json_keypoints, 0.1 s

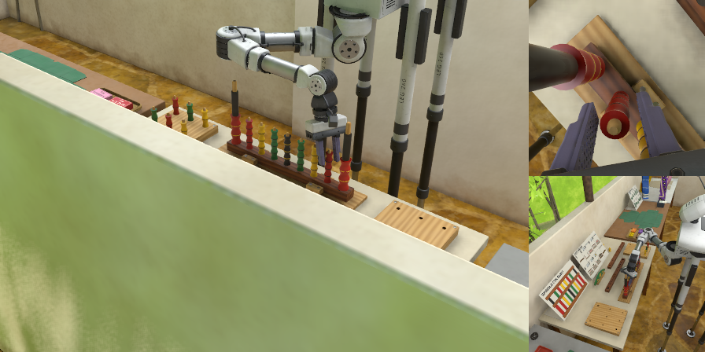R 539 148 122, 12 25 -96, 89 -46 0, 37. Base. Camera 1873 991 1139, -64 -52 -57, -63 78 0
{"arm": {"points": [524.4, 118.4, 237.8, 514.1, 161.1, 122.6, 564.6, 134.8, 122.3]}, "base": [0.0, 0.0, 0.000]}

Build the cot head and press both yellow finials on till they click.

{"arm": {"points": [524.8, 118.6, 238.1, 511.2, 162.7, 122.8, 567.8, 133.2, 122.5]}}
